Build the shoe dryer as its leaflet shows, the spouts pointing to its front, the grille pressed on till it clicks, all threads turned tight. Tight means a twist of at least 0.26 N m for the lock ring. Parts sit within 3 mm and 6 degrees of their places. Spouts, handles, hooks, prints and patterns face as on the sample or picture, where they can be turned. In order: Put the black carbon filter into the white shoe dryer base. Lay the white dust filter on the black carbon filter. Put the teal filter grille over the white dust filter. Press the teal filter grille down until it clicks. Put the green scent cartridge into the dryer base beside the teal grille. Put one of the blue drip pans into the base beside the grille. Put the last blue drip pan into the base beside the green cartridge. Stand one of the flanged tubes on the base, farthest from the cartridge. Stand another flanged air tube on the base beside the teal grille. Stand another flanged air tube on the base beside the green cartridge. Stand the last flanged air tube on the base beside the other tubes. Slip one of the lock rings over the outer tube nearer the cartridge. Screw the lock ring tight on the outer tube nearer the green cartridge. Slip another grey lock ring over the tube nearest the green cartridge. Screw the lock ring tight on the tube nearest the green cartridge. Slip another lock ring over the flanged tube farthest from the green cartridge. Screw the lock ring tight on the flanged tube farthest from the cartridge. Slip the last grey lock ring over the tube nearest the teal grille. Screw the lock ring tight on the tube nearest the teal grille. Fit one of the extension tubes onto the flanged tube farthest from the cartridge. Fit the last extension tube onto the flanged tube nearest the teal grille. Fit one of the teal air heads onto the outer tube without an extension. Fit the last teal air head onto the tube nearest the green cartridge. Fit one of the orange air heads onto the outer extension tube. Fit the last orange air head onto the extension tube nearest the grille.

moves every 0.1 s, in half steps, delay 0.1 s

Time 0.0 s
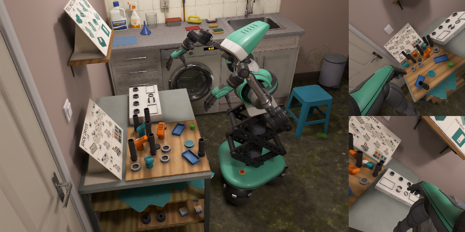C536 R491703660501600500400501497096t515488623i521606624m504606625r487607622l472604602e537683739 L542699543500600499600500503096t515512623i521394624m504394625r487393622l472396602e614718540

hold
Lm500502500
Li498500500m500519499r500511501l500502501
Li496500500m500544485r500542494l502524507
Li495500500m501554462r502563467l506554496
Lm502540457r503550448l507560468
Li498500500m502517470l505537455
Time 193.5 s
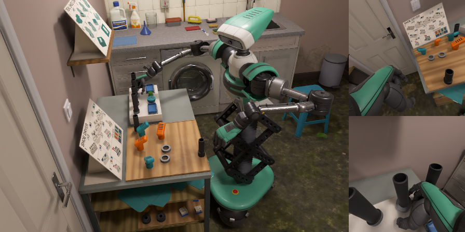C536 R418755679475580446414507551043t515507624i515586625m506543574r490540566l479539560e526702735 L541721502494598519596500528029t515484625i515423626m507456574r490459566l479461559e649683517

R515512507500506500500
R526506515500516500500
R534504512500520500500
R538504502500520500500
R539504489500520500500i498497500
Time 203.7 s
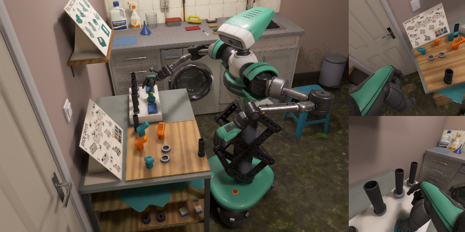C536 R439745666456586475443495582047t515504624i515590625m506543574r490539564l478539558e521707729 L541721502494598519596500528029t515484625i515423626m507456574r490459566l479461559e649682517

R564494405506472498500r500501501l501500502
R558496403503476498500r500501501
R552496399503478498500r500501501
R546498397502480499500e466528443
R542502395502482499500e464526437
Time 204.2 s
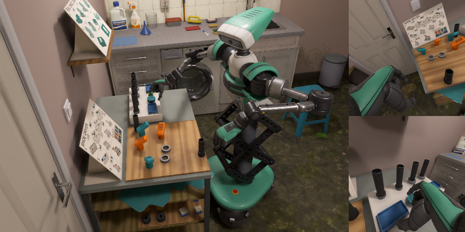C536 R453744643462588470429493570047t514504624i515590625m506543574r490540566l479539559e517712722 L541721502494598519596500528029t515484625i515423626m507456574r490459566l479461559e649682517

R537504395500484500500e467528428
R536506394500484500500e469530421
R533506393500486500500e473526416
R529508391497490500500e476524411
R526510391496492498500e481520407
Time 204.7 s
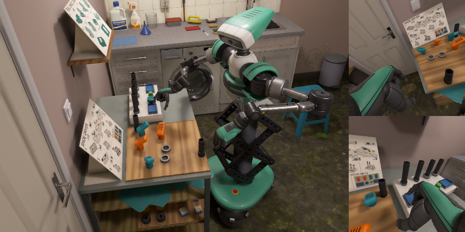C536 R462745616467588466420493559047t514504624i515590625m506543574r490540566l479539560e508719703 L541721502494598519596500528029t515484625i515423626m507456574r490459566l479461559e649682517

R524512391494494499500e486518406
R522514392494494499500e492516404
R519518391494496499500e499514404
R518522393493498500500e506510404
R515522392493502500500e512508404
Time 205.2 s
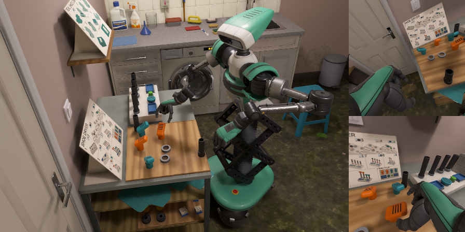C536 R468749587469587461417496556047t514504624i515590625m506543574r490540566l479539560e505724678 L541721502494598519596500528029t515484625i515423626m507456574r490459566l479461559e649682517

R513530393492502499500e519506404
R509536394490504500500e526504407
R505544402e527498413
R504552415e521482420
R502558442e508474447
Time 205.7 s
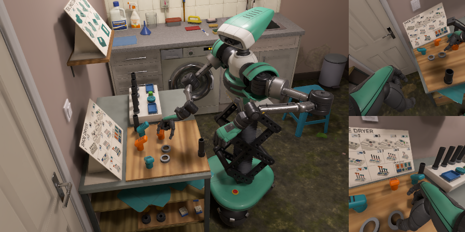C536 R470758560468584457419499558047t514504624i515590625m506543574r490540566l479539560e510725653 L541721502494598519596500528029t515484625i515423626m507456574r490459566l479461559e649682517

R499556471e506484471
R497538492e503498490
R500516500
hold
hold
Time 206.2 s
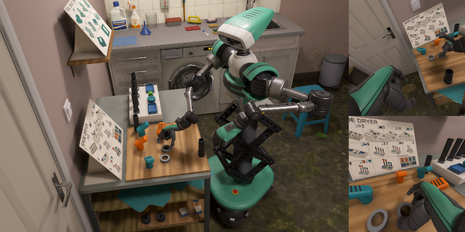C536 R470768554468584456419499558047t514504624i515590625m506543574r490540566l479539560e512722645 L541721502494598519596500528029t515484625i515423626m507456574r490459566l479461559e649682517

R507514502499498498500
R511528504498498497500t500504500i500496500
R509534506t500507500i500494500
R504528502i500494500
R501518502t500506500i500494500
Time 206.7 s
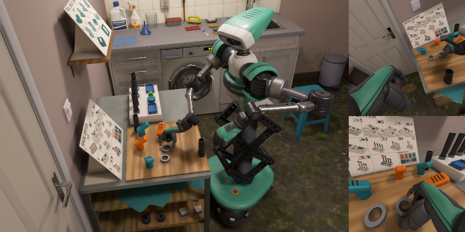C536 R472773555469584455418501557040t515509624i515585625m506543574r490540566l479539560e513724646 L541721502494598519596500528029t515484625i515423626m507456574r490459566l479461559e649682517

R500506500t500505500i500494500
Ri500495500
Rt500504500i500495500
Rt501501500i501497500
Rt501503500i501496500m500500498r500500498l500500498
Rt501505500i501495500m500500497r500500497
Rt500505500i500496500m500500497r500500497l500500497
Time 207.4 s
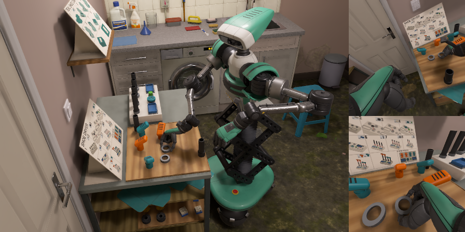C536 R472774555469584455418501557033t515513624i515579625m506543573r490540565l479539559e513725646 L541721502494598519596500528029t515484625i515423626m507456574r490459566l479461559e649682517

Rm500500497r500500497
Ri500496500r500501498l500501498
R500496500r500501498
R500478500
R498452504e483480507
R490428517e463458520
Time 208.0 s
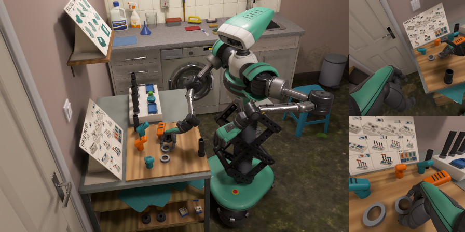C536 R472773555469584455418501557032t515514624i515579626m506543569r490541561l478540555e513725646 L541721502494598519596500528029t515484625i515423626m507456574r490459566l479461559e649682517

R479414533e455452533
R466412552e457460549
R455418568500502500500e462468563
R448428578e465472573
R447436584500502500500e470476577
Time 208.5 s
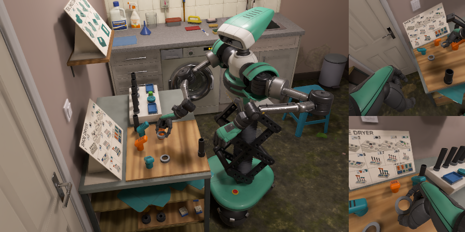C536 R466753564469584455418501558032t515514624i515579626m506543569r490541561l478540555e503715656 L541721502494598519596500528029t515484625i515423626m507456574r490459566l479461559e649682517

R444442586e477476579
R443446587500502500500e484476579
R442450590e489476580
R442452590500502500500e493476578
R440454591e500480574
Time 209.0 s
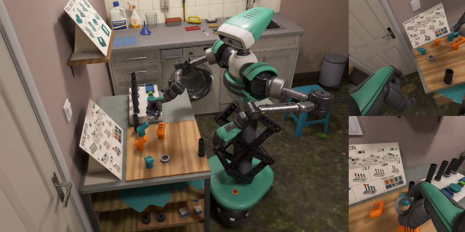C536 R452738587468584455419501559032t515514624i515579626m506543569r490541561l478540555e498709677 L541721502494598519596500528029t515484625i515423626m507456574r490459566l479461559e649682517

R440456591501502502500e507488570
R440458591e508484568
R442460593500504500500
R440460594
R439464592
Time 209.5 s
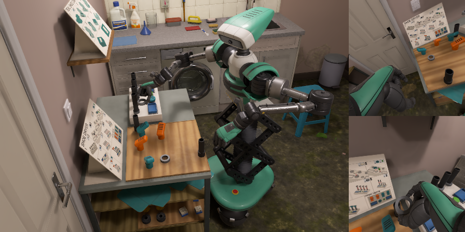C536 R435726613467584456420501561032t515514624i515579626m506543569r490541561l478540555e500703699 L541721502494598519596500528029t515484625i515423626m507456574r490459566l479461559e649682517

R442474590500502500500
R448484581e515484544
R463506557
R479524533501502502500
R492524513
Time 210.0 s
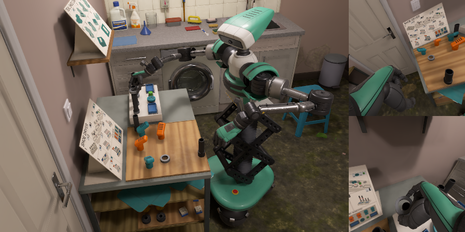C536 R423722631467584456421501561032t515514624i515579626m506543569r490541561l478540555e503700708 L541721502494598519596500528029t515484625i515423626m507456574r490459566l479461559e649682517

R498510504
R500500500500500500500
hold
hold
R501504502
R501508502497500500500
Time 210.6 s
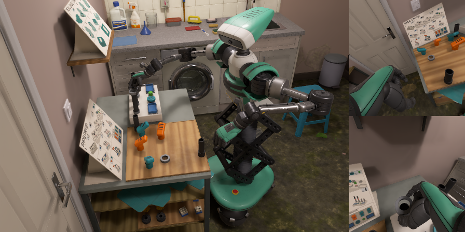C536 R422725633466584457421500562032t515514624i515579626m506543569r490541561l478540555e504702709 L541721502494598519596500528029t515484625i515423626m507456574r490459566l479461559e649682517

R501510502
hold
R500506500
R500508500
R502512499
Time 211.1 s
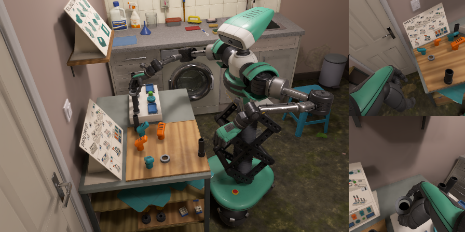C536 R422727633467583456421501562032t515514624i515579626m506543569r490541561l478540555e504702709 L541721502494598519596500528029t515484625i515423626m507456574r490459566l479461559e649682517

R500510500
R501510502
R501510502
R500512500
R500512500
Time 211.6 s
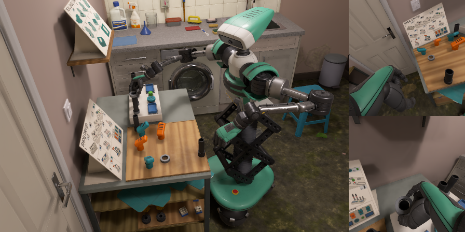C536 R422730633467583456421501562032t515514624i515579626m506543569r490541561l478540555e505704709 L541721502494598519596500528029t515484625i515423626m507456574r490459566l479461559e649682517

R500510500
hold
hold
hold
R500518500
R500540500
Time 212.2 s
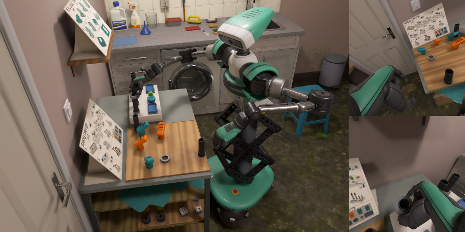C536 R422732633467583456421501562032t515514624i515579626m506543569r490541561l478540555e505704709 L541721502494598519596500528029t515484625i515423626m507456574r490459566l479461559e649682517

R502562499
R502572499e506518501
R500576500
R500574500
R500562500
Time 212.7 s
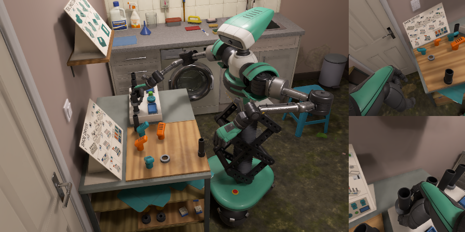C536 R422747633467583456421501562032t515514624i515579626m506543569r490541561l478540555e506709709 L541721502494598519596500528029t515484625i515423626m507456574r490459566l479461559e649682517

R502548499
R501532502
R503520500500502500500
R503508500500516500500
R503502498500530500500
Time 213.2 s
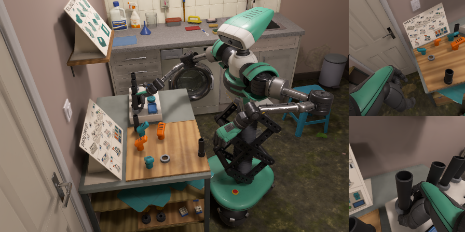C536 R422758633467583456422501562032t515514624i515579626m506543569r490541561l478540555e508713708 L541721502494598519596500528029t515484625i515423626m507456574r490459566l479461559e649682517

R502502496500538500500e485508459
R502502496502540499500
R502502496502540499500
R502502496499538498500
R502502499500524500500
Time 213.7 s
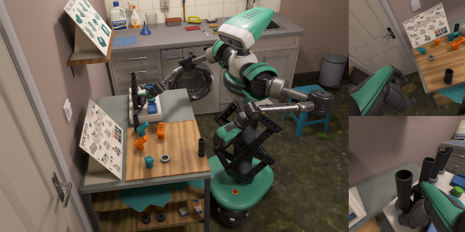C536 R423759633454583470447501585032t515514624i515579626m506543569r490541561l478540555e504716696 L541721502494598519596500528029t515484625i515423626m507456574r490459566l479461559e649682517

hold
hold
R498500501t500503500m500500499
Rt500501500i500499500m500500499
R500498500t500499500i500501500m500500501
R500496500499498498500t500499500i500502500m500500501
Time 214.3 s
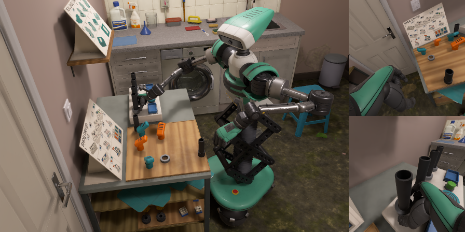C536 R423759633452583473453501588033t515513624i515579626m506543568r490541561l478540555e504717695 L541721502494598519596500528029t515484625i515423626m507456574r490459566l479461559e649682517

R500490500497486500500t500498500i500502500
R500484500496472501500t500497500i500503500
R501480502496464501500t500494500i500506500m500500501r500500501l500500501
R503480500494460499500t500496500i500506500m500500503r500500502l500500502e512480553
R503484500494460499500i500503500m500500504r500499503l501499503e514478552
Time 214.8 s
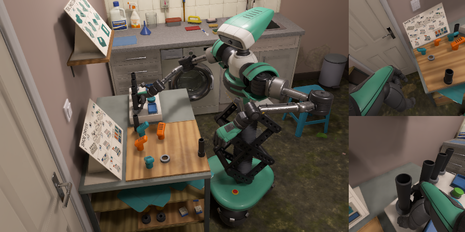C536 R423755632460583460434504575042t514508624i515586626m506543570r490541562l478540556e506714704 L541721502494598519596500528029t515484625i515423626m507456574r490459566l479461559e649682517

R503490500494460499500t501500500r500499503l501499503
R500492500494460499500m500500502r500500502
R500496500494464499500r500500502
R502506499497478500500
R506516498
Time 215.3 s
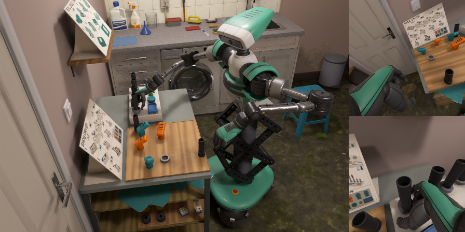C536 R424753632474581447415507552042t515508624i515586626m506543574r490540565l479539559e509711712 L541721502494598519596500528029t515484625i515423626m507456574r490459566l479461559e649682517

R503514498
R502506499
R500504500499500498500
Ri499499499
hold
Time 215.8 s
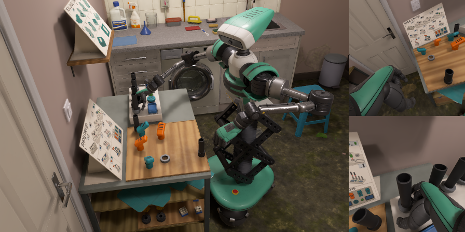C536 R424755631475581446414507551043t515508624i516587626m506543574r490540566l479539559e510711713 L541721502494598519596500528029t515484625i515423626m507456574r490459566l479461559e649682517

R503504500
R513504508500508500500
R523504515500516500500i499498500
R534504512500520500500
R540504503500520497500
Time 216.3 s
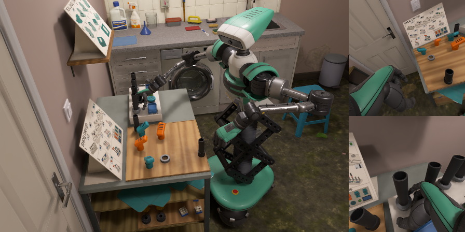C536 R428755633470580448418507557043t515508624i516588625m506543574r490540566l479539559e511712714 L541721502494598519596500528029t515484625i515423626m507456574r490459566l479461559e649682517

R540504490500520497500i498496501
R536504478499522498500i498495501
R528504464499522498500e485512463
R521506455500520497500i500492500
R506506448500518497500
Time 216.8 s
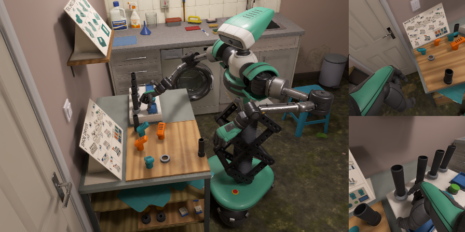C536 R435755630462580454429506570044t515508624i513590625m506543574r490540566l479539559e510715711 L541721502494598519596500528029t515484625i515423626m507456574r490459566l479461559e649682517

R496508448498516497500i502491501
R492498466499512498500i502495501
R498486491499504498500i501500500
R505482534500488500500i501504500
R506492565500474500500i500505500
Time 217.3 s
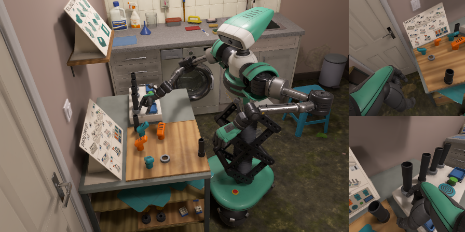C536 R435754622459581458436507576040t515508624i515582626m506543574r490540566l479539559e506717700 L541722502494598519596500528029t515484625i515423626m507456574r490459566l479461559e649682517

R481500571500468500500
R453500554500468500500e517468557
R439498518500468500500
R443500487500470500500
R465508479500480500500
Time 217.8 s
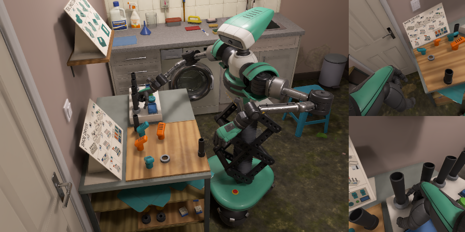C536 R427754633472581448417507556042t515508624i515586626m506543574r490540566l479539559e511711715 L541721502494598519596500528029t515484625i515423626m507456574r490459566l479461559e649682517

R491514492
R514512505498506501500
R526506515498516501500
R534504512500520500500
R540504503500520497500i499498499
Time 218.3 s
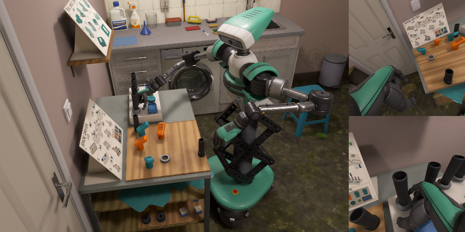C536 R427755633471580448417507556043t515508624i516588626m506543574r490540566l479539559e511712714 L541721502494598519596500528029t515484625i515423626m507456574r490459566l479461559e649682517

R539504489500520497500
R538504477499522498500i499496500
R530504463499520498500i499495500
R521504455499520498500i499493500e480514450
R508506447500520497500i500491501
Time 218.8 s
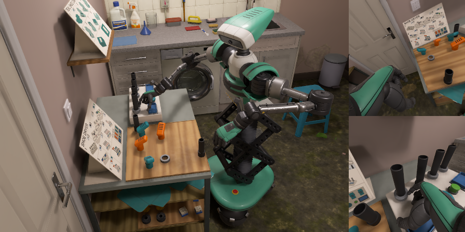C536 R435755630462580454429507570045t515508624i514592624m506543574r490540566l479539559e510715711 L541721502494598519596500528029t515484625i515423626m507456574r490459566l479461559e649682517

R497506445500518497500i502491501
R494498462i502494501
R497488490499502498500i501498500
R503484535498488501500i500503500
R504492566498474501500i500504500
